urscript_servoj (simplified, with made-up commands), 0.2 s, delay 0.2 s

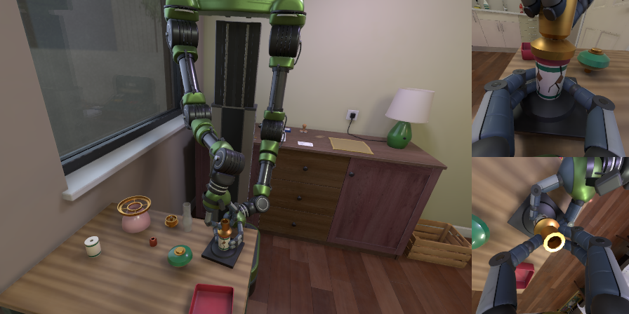R joints -33 30 58 -24 -87 -93, 553 80 888, -17 22 -96, -57 77 28, 22, tips 0 -19 143, 12 20 146, -12 20 145. L joints -6 2 43 120 -54 -47, 547 83 801, 97 -18 -16, -18 -98 -1, 33, tips 0 24 144, 12 -26 146, -12 -25 146. Torso joints 736. Base. Camera 1174 179 1420, -91 -11 -41, -14 99 6
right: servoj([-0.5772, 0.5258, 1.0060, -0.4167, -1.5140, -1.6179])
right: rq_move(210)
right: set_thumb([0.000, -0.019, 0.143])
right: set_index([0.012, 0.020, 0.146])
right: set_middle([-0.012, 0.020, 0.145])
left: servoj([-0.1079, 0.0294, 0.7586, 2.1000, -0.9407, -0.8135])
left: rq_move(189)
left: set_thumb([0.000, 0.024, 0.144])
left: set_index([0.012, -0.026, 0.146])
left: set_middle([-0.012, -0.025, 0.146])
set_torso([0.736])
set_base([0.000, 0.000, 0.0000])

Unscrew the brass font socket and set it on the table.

right: servoj([-0.5736, 0.5186, 1.0212, -0.2468, -1.2018, -2.4894])
right: rq_move(240)
right: set_thumb([0.000, 0.014, 0.125])
right: set_index([0.012, -0.009, 0.133])
right: set_middle([-0.012, -0.009, 0.132])
left: servoj([-0.1064, 0.0417, 0.7239, 2.1045, -0.9454, -0.8154])
left: rq_move(219)
left: set_thumb([0.000, 0.002, 0.135])
left: set_index([0.012, -0.005, 0.140])
left: set_middle([-0.012, -0.005, 0.139])
set_base([0.000, 0.000, 0.0001])
